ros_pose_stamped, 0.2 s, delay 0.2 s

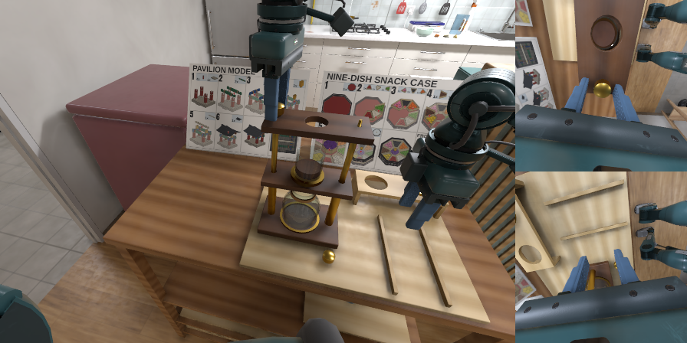R 441 -185 172, 0 0 -100, -100 0 0, 43. L 501 78 316, 0 0 -100, -99 17 0, 42. Base. Camera 112 20 493, 75 18 -64, 23 -97 0
right_pose: {position: {x: 0.4411, y: -0.1849, z: 0.1725}, orientation: {x: -0.706, y: 0.708, z: 0.000, w: 0.001}}
right_gripper: {position: 0.0429}
left_pose: {position: {x: 0.5007, y: 0.0779, z: 0.3161}, orientation: {x: -0.644, y: 0.765, z: 0.000, w: 0.001}}
left_gripper: {position: 0.0416}
base: {forward: 0.0000, left: 0.0000, turn_left: 0.000}

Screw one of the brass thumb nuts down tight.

right_pose: {position: {x: 0.4408, y: -0.1850, z: 0.1725}, orientation: {x: -0.706, y: 0.708, z: 0.000, w: 0.001}}
left_pose: {position: {x: 0.4999, y: 0.0788, z: 0.3159}, orientation: {x: -0.908, y: 0.418, z: 0.000, w: 0.001}}
base: {forward: 0.0001, left: 0.0000, turn_left: 0.000}
